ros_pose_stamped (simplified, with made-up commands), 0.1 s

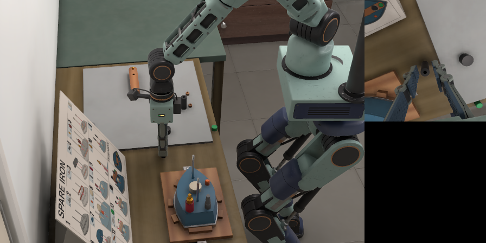R 458 211 825, 0 0 -100, -1 -100 0, 32. Base. Camera 420 1418 1988, -1 -75 -66, -100 1 1
pose: {position: {x: 0.4584, y: 0.2115, z: 0.8249}, orientation: {x: 1.000, y: -0.003, z: -0.001, w: 0.000}}
gripper: {position: 0.0324}
base: {forward: 0.0000, left: 0.0000, turn_left: 0.000}

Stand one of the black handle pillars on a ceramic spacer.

pose: {position: {x: 0.4575, y: 0.2116, z: 0.8248}, orientation: {x: 1.000, y: -0.003, z: -0.001, w: 0.000}}
gripper: {position: 0.0075}
base: {forward: -0.0001, left: 0.0000, turn_left: 0.000}
